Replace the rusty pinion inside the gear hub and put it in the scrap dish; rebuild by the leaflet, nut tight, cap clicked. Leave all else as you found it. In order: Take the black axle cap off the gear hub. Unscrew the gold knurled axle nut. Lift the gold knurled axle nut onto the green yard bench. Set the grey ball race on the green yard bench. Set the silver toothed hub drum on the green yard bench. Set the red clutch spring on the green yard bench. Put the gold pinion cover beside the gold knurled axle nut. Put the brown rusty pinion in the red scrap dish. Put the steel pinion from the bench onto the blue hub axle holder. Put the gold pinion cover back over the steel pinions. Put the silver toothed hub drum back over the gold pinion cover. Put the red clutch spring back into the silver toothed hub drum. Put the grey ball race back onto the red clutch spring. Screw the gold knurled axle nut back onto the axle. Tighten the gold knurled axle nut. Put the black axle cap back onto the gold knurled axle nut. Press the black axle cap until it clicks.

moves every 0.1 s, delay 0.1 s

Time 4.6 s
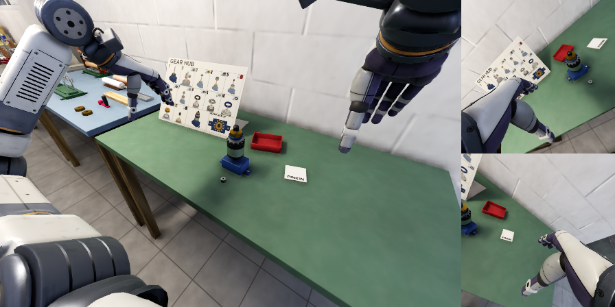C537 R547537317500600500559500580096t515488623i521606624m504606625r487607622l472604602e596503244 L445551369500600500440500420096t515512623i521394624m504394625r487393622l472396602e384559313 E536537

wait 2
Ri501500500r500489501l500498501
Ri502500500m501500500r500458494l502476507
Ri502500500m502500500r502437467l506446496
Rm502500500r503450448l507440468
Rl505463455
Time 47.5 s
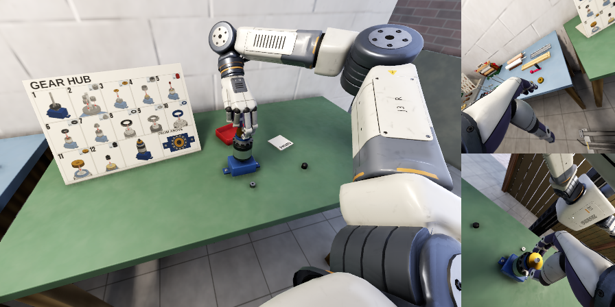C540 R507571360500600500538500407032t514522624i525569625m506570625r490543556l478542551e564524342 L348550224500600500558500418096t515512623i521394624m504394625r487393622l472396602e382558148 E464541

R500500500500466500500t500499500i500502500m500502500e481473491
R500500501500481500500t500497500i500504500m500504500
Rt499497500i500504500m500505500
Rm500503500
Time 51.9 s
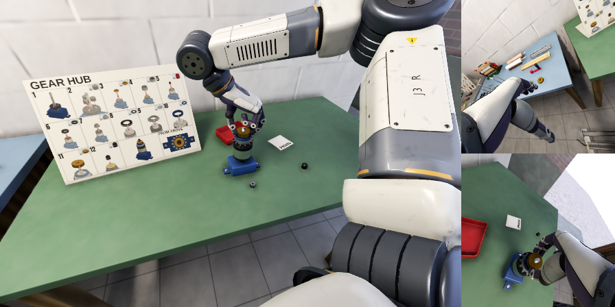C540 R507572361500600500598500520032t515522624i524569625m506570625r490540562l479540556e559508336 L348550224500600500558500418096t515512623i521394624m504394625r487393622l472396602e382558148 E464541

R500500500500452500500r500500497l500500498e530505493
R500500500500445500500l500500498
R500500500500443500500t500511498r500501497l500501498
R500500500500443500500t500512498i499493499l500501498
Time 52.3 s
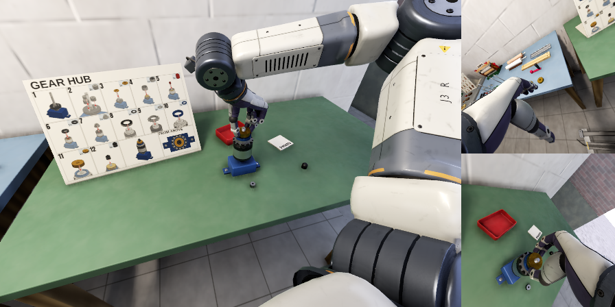C540 R507571361500600500564500577032t515522624i524569625m506570625r490540559l479540553e570511334 L348550224500600500558500418096t515512623i521394624m504394625r487393622l472396602e382558148 E464541

R500500499500443500500t500513497i499492498m500493498e553548492
R500500499500443500500r499501499l500501499
R501500500500443500500t499513497
R501500500500443500500r500502499
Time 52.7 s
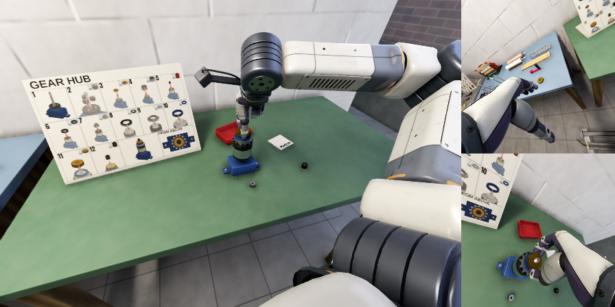C540 R506571360500600500489500599032t515523624i524569625m506569625r490541556l478541551e590528330 L348550224500600500558500418096t515512623i521394624m504394625r487393622l472396602e382558148 E464541

R501500499500444500500
R501500500500445500500
R501500500499446500500
R501500500499446500500
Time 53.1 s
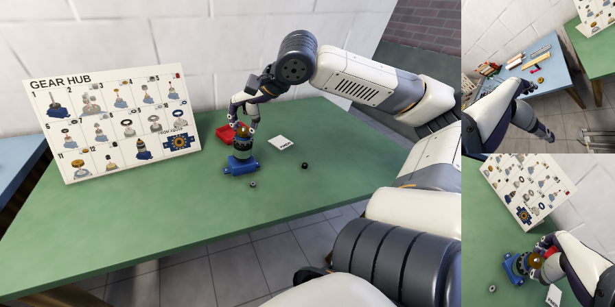C540 R507571360501600501422500563032t515523624i524569625m506570625r490543556l478542551e602544324 L348550224500600500558500418096t515512623i521394624m504394625r487393622l472396602e382558148 E464541

R501500500499445500500
R501500500499445500500e487485511
R501500500499444500500
R501500500499443500500
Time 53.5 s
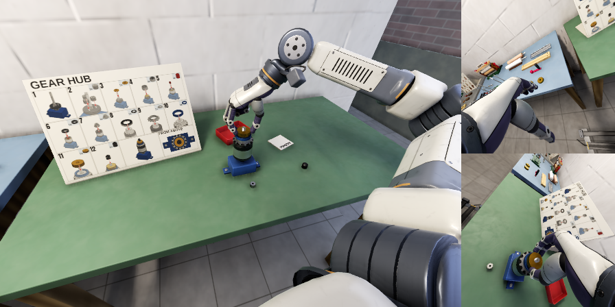C540 R507571361500600501400501491031t515523624i524570625m506570625r490543556l478542551e600544326 L349550224500600500558500418096t515512623i521394624m504394625r487393622l472396602e382558148 E464541

R500500500498442500500
R500500500498441499500e456476526
R500500501499442499500
R500500500499442499500
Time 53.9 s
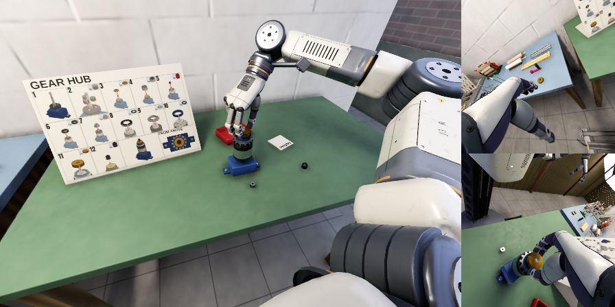C540 R507571361499600501437501422031t515523624i524570625m506570625r490543556l478542551e587535335 L348550224500600500558500418096t515512623i521394624m504394625r487393622l472396602e382558148 E464541

R500500500499443499500e454485518
R500500500499443498500e456482513
R499500500500445499500e460471505
R499500500500448499500t500510498i499494499m500493498e463459495
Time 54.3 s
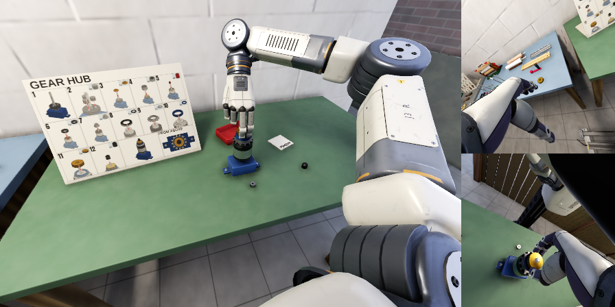C540 R507571360500600501512501401031t514523624i524569625m506570625r490543556l478542551e570529342 L349550224500600500558500418096t515512623i521394624m504394625r487393622l472396602e382558148 E464541

R500499500500454499500t500504499i500497499m500497499e468456489
R500499500500460499500t500499500i500501500m500501500e475465489
R500500500500473499500t500498500i500503500m500503500
Rt499497500i500504500m500505500e494492497
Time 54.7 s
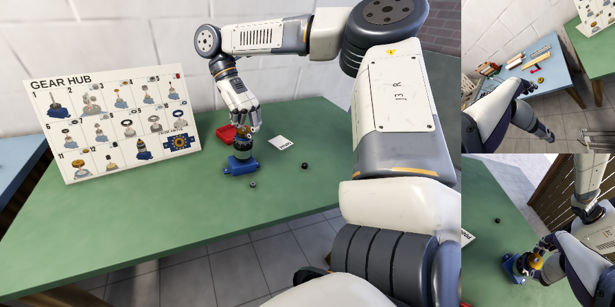C540 R507571361500600500567500426034t515521624i524571625m506571625r490543556l478542551e557514340 L349550224500600500558500418096t515512623i521394624m504394625r487393622l472396602e383558148 E464541

Rt499497500
Ri500502500
R500500500499500500500t500499500i500502500m500501500r500499504l500499501
Rt501500500l501498505
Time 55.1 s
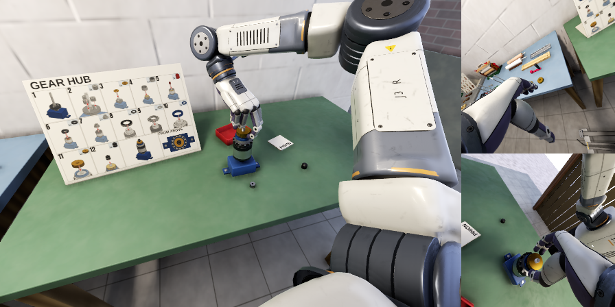C540 R507571361500600500571500429041t514518624i524574625m506575625r490543556l478542551e556512339 L348550224500600500558500418096t515512623i521394624m504394625r487393622l472396602e382558148 E464541

Rt501500500r500498507l500499504
R500500500500506500500l500499503
R499500500501519500500r499500503l500500502e509511504
R500500500501533500500r500500502e517520507
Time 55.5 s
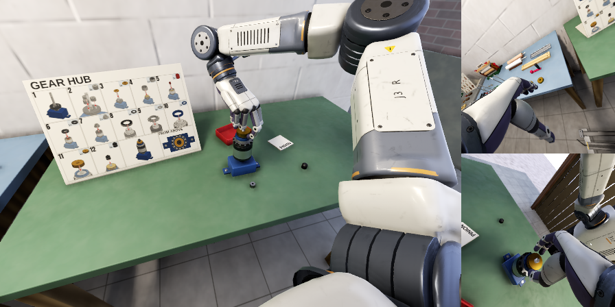C540 R507571361500600500566500425042t515518624i524575625m506575625r490541563l478540556e556512339 L348550224500600500558500418096t515512623i521394624m504394625r487393622l472396602e382558148 E464541

R501501501500546501500r500500502l500500502e526525506
R501501501500554501500e534526502
R500500500500557501500r500499502l500500502e540529498
R500499499500557500500e544529493
